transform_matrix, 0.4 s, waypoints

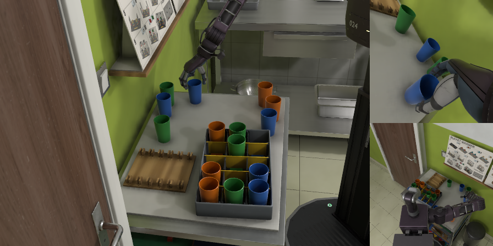R 464 -450 92, -1 0 -100, 99 -14 -1, 63, tips 13 1 105, 20 75 105, 6 77 105, -8 34 55, -18 33 50. Base. Camera 1060 858 934, -31 -75 -58, -90 43 -7
matrix: 0.140 0.990 -0.008 0.464 0.990 -0.140 0.003 -0.450 0.002 -0.008 -1.000 0.092; gripper: 0.063; thumb: 0.013 0.001 0.105; index: 0.020 0.075 0.105; middle: 0.006 0.077 0.105; ring: -0.008 0.034 0.055; little: -0.018 0.033 0.050
base: 0.000 0.000 0.000

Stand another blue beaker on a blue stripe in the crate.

matrix: 0.139 0.990 0.006 0.464 0.990 -0.139 0.000 -0.450 0.001 0.006 -1.000 0.090; gripper: 0.048; thumb: 0.013 0.007 0.104; index: 0.020 0.065 0.105; middle: 0.006 0.069 0.105; ring: -0.008 0.034 0.053; little: -0.017 0.033 0.050
base: 0.001 0.000 0.000
